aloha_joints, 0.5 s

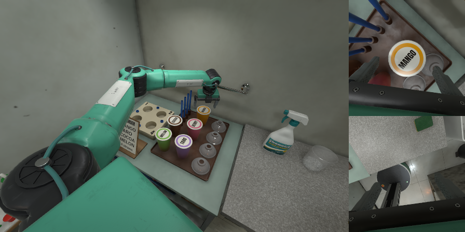R joints -23 133 36 112 -52 81 -140, 489 -308 449, 0 0 -100, 0 -100 0, 110. L joints 85 40 -95 71 -102 78 -106, 748 344 166, 16 13 -98, 65 -76 1, 110. Torso joints 743. Base. Head 40 42. Camera 120 54 691, 57 48 -67, 64 -77 0
[1.491, 0.698, -1.650, 1.243, -1.784, 1.358, -1.855, 1.00, -0.397, 2.323, 0.621, 1.950, -0.899, 1.407, -2.437, 1.00, 0.743, 0.000, 0.000, 0.000, 0.700, 0.733]

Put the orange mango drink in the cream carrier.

[1.440, 0.673, -1.660, 1.183, -1.808, 1.299, -1.864, 1.00, -0.397, 2.323, 0.621, 1.950, -0.899, 1.407, -2.436, 1.00, 0.743, 0.000, 0.000, 0.000, 0.699, 0.733]
